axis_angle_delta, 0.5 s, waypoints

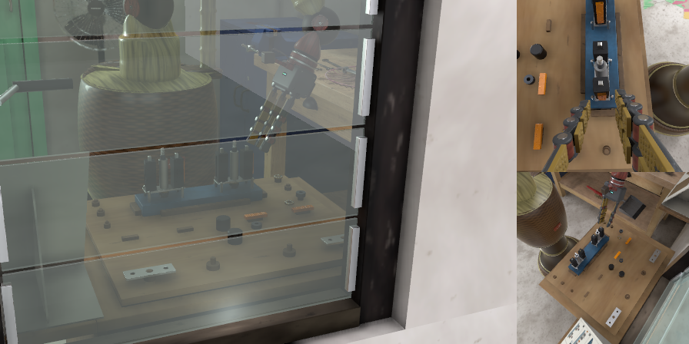R 484 109 143, -2 -47 -88, -100 5 0, 33. Base. Camera 1772 -566 596, -83 43 -34, 45 89 2

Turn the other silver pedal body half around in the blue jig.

position: -0.1 -6.0 2.4; rotation: 1.00 -0.05 -0.02 25.2
base: 0.0 0.0 0.0
